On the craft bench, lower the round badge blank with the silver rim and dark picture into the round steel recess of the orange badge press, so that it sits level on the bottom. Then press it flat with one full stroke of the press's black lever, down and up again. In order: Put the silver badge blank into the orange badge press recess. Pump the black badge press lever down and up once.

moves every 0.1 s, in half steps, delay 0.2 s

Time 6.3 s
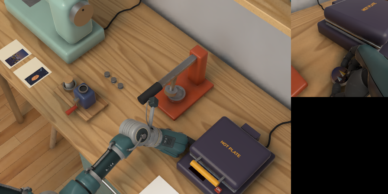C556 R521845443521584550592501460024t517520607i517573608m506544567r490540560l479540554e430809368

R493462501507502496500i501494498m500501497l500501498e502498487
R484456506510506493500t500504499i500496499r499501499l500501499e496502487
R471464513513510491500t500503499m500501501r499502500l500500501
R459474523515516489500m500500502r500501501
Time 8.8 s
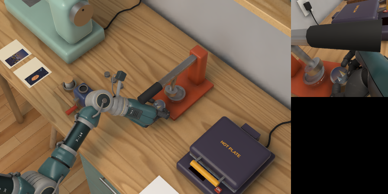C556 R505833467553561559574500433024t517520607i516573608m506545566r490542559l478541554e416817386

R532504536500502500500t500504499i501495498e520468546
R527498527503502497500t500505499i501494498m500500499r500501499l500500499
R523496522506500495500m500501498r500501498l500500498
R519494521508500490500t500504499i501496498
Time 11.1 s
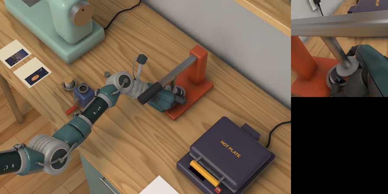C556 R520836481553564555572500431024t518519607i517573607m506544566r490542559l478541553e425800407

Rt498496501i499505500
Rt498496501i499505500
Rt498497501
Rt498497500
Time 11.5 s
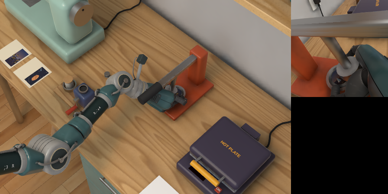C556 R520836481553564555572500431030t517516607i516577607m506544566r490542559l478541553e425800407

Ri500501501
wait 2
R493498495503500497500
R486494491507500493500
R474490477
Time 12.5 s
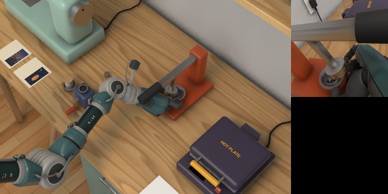C556 R514834476555561558572500431034t515513608i516579608m506544566r490542559l478541554e422807399

R414488422497502503500t500501499m500500504l501499503e461546417
R415482426497502503500m500500503r500500502l500500502e463534423
R419470428496502504500r500500502l500500502e468526432
R432444440494502505500e481514455
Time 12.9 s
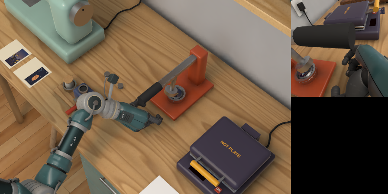C556 R497832459554563556572500430031t516515607i516579608m506544573r490540564l479539557e415819381

R446418455494502505500r500501502l500500501e498502483
R464398475494504505500e518490514
R479390492493504507500e533480540
R502392514493504507500e548466565
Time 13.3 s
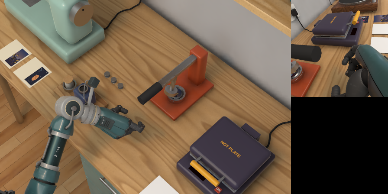C556 R484819448553567553571500429031t516516607i516579608m506544574r490540566l478539559e410822371

R522404534493502507500
R544436552494502505500
R558468561496502504500
R560488564497500503500
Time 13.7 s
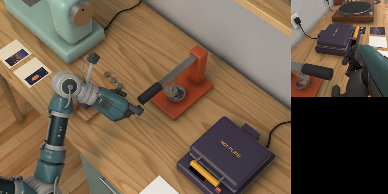C556 R486799451550572548569500428031t516516607i516579608m506544574r490540566l478539559e419816382

R556492560e528456550
R551494554499500501500
R544496546499500501500
R524496530
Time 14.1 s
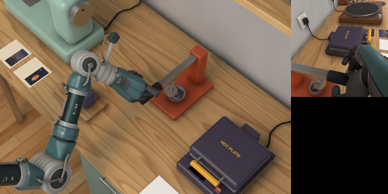C556 R498797464549574546569500427031t516516607i516579608m506544574r490540566l478539559e425807396

R507498510
hold
hold
hold
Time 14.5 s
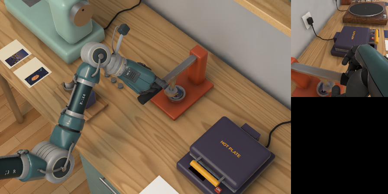C556 R503797469548575546569500427031t516516607i516579608m506544574r490540566l478539559e427802401

R496516501
R494532500
R495544497502500496500e500514476
R496542498505500493500e507510466
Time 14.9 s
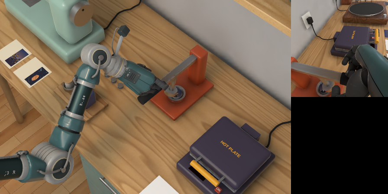C556 R503799469548575546569500427031t516516607i516579608m506544574r490540566l478539559e427802401

R496546498506500495500e502514472
R499544501506500495500e491516481
R499544501506500495500l501500501
R500540503506500495500
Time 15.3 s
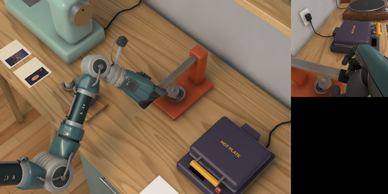C556 R503808469551571548569500427031t516516607i516579608m506544574r490540566l479539559e427805395

R500536503504500496500
R500530506504500496500
R500526506
R500526506503500497500l499500500
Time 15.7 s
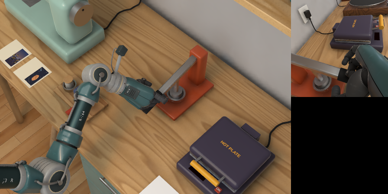C556 R504816469553568550569500427031t516516607i516579608m506544574r490541566l480539560e424808393

R503528506
hold
Rr500500501
R500526506
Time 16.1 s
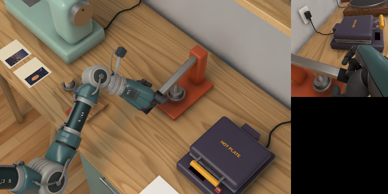C556 R504816469554568550569499427031t516516607i516579608m506544574r490540565l479539559e424808393

R498522507t499497504i499502504r500499502
R496506504501500501500t499492511i499508512l500501502
R493484501500500503500t500489515i500513516
R492464500500500503500t501485512i500512511r500500502
R492446500500500503500t500488506i501508505l500499500e515484508
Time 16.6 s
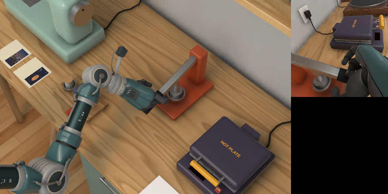C556 R504816469553569549569499428036t515512612i515583614m506544574r490540565l479539560e424808393

R493444498498502504500t502492502i500506501l500499499e519478512
R496446498496502504500t501497500i500504500r500500499
R499450501496500504500t499498500
R497450500497500503500
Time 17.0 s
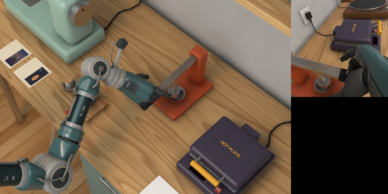C556 R503808469550572548569500428060t516496624i515598626m506544574r490540567l479539560e427806395

R485444486501500499500
R470438470504500496500r500501500
R456444457503500495500
R450452451503500495500e502512469
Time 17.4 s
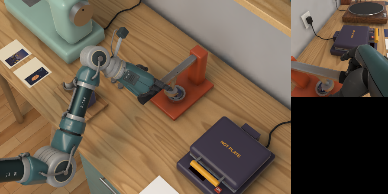C556 R502797468549573547569500427063t515494624i515599625m506544574r490540566l479539560e429802398

R446466449e500516465
R442474447e496518466
R439482447e493518468
R445482450e493514471
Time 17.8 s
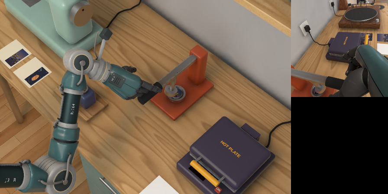C556 R493787458552571549569500427063t515494624i515599625m506544574r490540566l479539560e429805391

R465490467e497508481
hold
hold
hold
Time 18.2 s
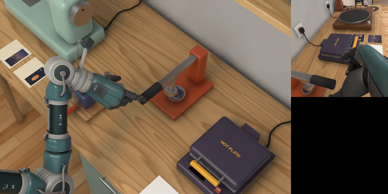C556 R483784449552570549569500428063t515494624i515599625m506544574r490540566l479539560e428808386

R496498501
hold
hold
hold
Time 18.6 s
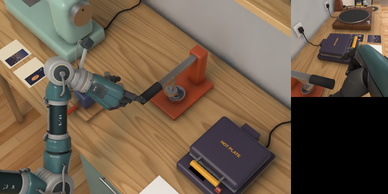C556 R483784449551571548569500427063t515494624i515599625m506544574r490540566l479539560e428808386

hold
hold
hold
hold
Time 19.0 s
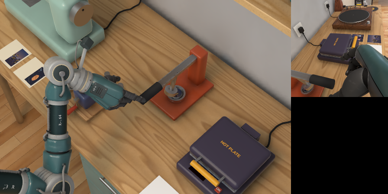C556 R483784449551571548569500427063t515494624i515599625m506544574r490540566l479539560e428808386

hold
hold
hold
hold
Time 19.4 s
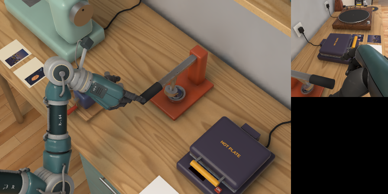C556 R483784449551571548569500427063t515494624i515599625m506544574r490540566l479539560e428808386

done
